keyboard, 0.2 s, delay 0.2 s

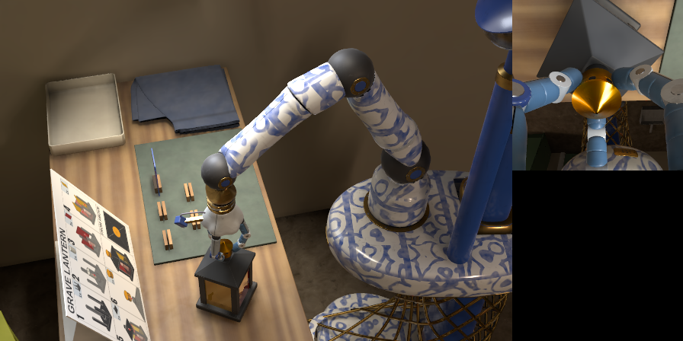R -81 1369 1059, 0 100 0, 32 0 95, 30, tips 0 -24 147, 20 11 146, -21 11 147. Base. Camera 2384, -1 73 69, 100 1 0

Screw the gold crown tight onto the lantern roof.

> r1 q17 z7 thumb 0 -4 0 index 3 2 0 middle -4 3 0
